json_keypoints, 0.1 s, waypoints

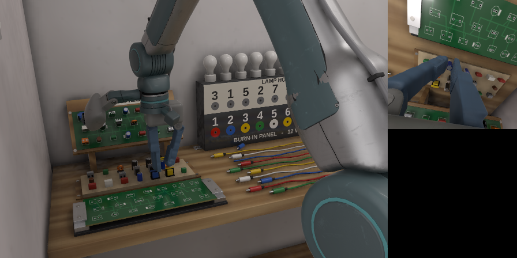R 561 -63 55, 0 -1 -100, 34 94 -1, 12. Base. Camera -98 347 398, 75 -58 -32, -62 -78 -3
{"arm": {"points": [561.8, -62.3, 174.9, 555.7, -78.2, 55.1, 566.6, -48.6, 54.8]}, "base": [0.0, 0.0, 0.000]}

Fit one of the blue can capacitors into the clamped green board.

{"arm": {"points": [534.2, -0.2, 161.1, 528.2, -12.9, 41.2, 537.5, 12.1, 41.1]}, "base": [-0.2, 0.0, 0.000]}
